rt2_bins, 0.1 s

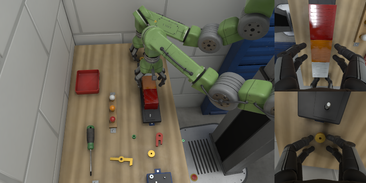R 418 -404 15, 0 0 -100, 99 13 0, 34, tips 18 -25 146, 18 25 147, -18 25 147, -18 -25 147. L 422 -173 96, 0 2 -100, 100 -9 0, 76, tips 18 46 147, 18 -46 147, -18 -46 146, -18 46 147. Base. Camera 582 393 881, -10 -55 -83, -99 16 2

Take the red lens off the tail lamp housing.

0 128 128 128 128 128 128 187 128 128 128 128 128 128 128 128 128 128 128 128 128 128 124 128 128 128 104 128 126 128 128 130 128 128 131 128 128 126 128 128 128 128
